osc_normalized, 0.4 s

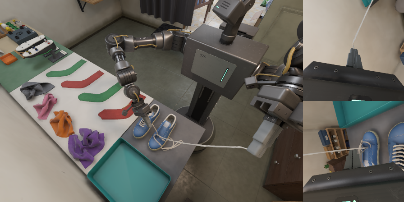R 548 -94 212, 17 66 -73, 7 -75 -66, 1. L 575 249 616, 82 5 -57, -42 74 -53, 0. Base. Camera 767 148 920, -41 -39 -83, -65 76 -4

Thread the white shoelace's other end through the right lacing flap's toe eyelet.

[0.015, -0.055, 0.171, 0.007, -0.468, 0.491, 0.99, 0.000, 0.000, 0.000, 0.000, 0.000, 0.000, 1.00, 0.000, 0.000, 0.000]
